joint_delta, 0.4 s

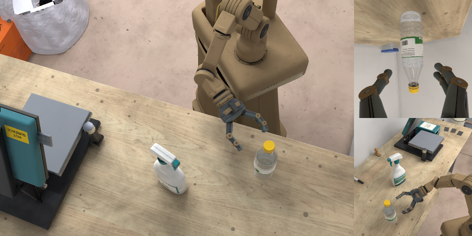R joints 60 22 116 69 75 114, 408 -194 141, 93 19 -32, -20 98 0, 80, tips 0 -48 122, 10 47 123, -10 47 123. Torso joints 410. Camera 807 -480 1278, -44 9 -89, 40 91 -11

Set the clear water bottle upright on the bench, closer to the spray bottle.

R396576435614417509496t500502500i500498500m500499500
